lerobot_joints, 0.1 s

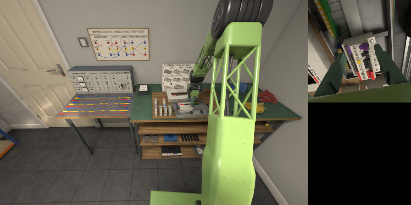R joints 5 34 109 0 36 76, 795 -67 100, 0 0 -100, -99 -15 0, 59. Torso joints 581. Base. Head 3 38. Camera 26 199 694, 78 4 -62, 6 -100 0
{"j1.pos": 5.1, "j2.pos": 34.4, "j3.pos": 109.3, "j4.pos": -0.2, "j5.pos": 36.4, "j6.pos": 76.2, "grip.pos": 57, "t1.pos": 580.9, "forward.pos": 0.0, "left.pos": 0.0, "turn_left.pos": 0.0, "pan.pos": 3.2, "tilt.pos": 38.4}

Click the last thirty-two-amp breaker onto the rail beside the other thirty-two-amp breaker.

{"j1.pos": 2.1, "j2.pos": 32.3, "j3.pos": 109.5, "j4.pos": -0.2, "j5.pos": 38.2, "j6.pos": 79.6, "grip.pos": 57, "t1.pos": 580.8, "forward.pos": 0.0, "left.pos": -0.1, "turn_left.pos": 0.0, "pan.pos": 3.2, "tilt.pos": 38.4}
